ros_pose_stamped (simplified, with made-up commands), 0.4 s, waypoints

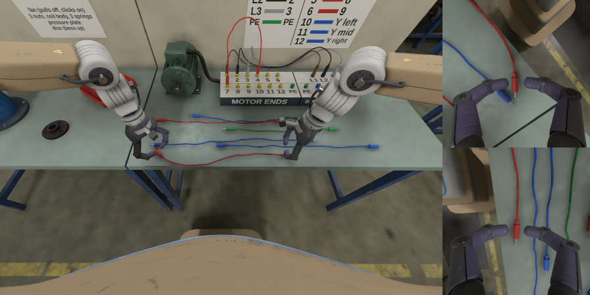R 412 -217 50, 2 20 -98, 99 -12 -1, 22, tips 0 -20 130, 0 19 131. L 403 214 47, -13 -17 -98, -78 63 0, 22, tips 0 20 130, 0 -19 131. Base. Head 0 57. Camera 91 0 562, 54 0 -84, 0 -100 0
right_pose: {position: {x: 0.4122, y: -0.2170, z: 0.0500}, orientation: {x: -0.744, y: -0.660, z: -0.076, w: 0.071}}
right_gripper: {position: 0.0224}
right_thumb: {thumb_x: 0.0000, thumb_y: -0.0196, thumb_z: 0.1301}
right_index: {index_x: 0.0000, index_y: 0.0194, index_z: 0.1305}
left_pose: {position: {x: 0.4031, y: 0.2135, z: 0.0473}, orientation: {x: 0.426, y: -0.898, z: 0.047, w: 0.094}}
left_gripper: {position: 0.0221}
left_thumb: {thumb_x: 0.0000, thumb_y: 0.0196, thumb_z: 0.1300}
left_index: {index_x: 0.0000, index_y: -0.0190, index_z: 0.1305}
base: {forward: 0.0000, left: 0.0000, turn_left: 0.000}
head: {pan: -0.001, tilt: 0.999}

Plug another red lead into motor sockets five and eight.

right_pose: {position: {x: 0.4130, y: -0.2197, z: 0.0182}, orientation: {x: -0.748, y: -0.664, z: -0.008, w: 0.009}}
right_gripper: {position: 0.0225}
right_thumb: {thumb_x: 0.0000, thumb_y: -0.0201, thumb_z: 0.1300}
right_index: {index_x: 0.0000, index_y: 0.0196, index_z: 0.1306}
left_pose: {position: {x: 0.4078, y: 0.2127, z: 0.0172}, orientation: {x: 0.428, y: -0.904, z: 0.007, w: 0.010}}
left_gripper: {position: 0.0223}
left_thumb: {thumb_x: 0.0000, thumb_y: 0.0203, thumb_z: 0.1299}
left_index: {index_x: 0.0000, index_y: -0.0195, index_z: 0.1305}
base: {forward: 0.0001, left: 0.0000, turn_left: 0.000}
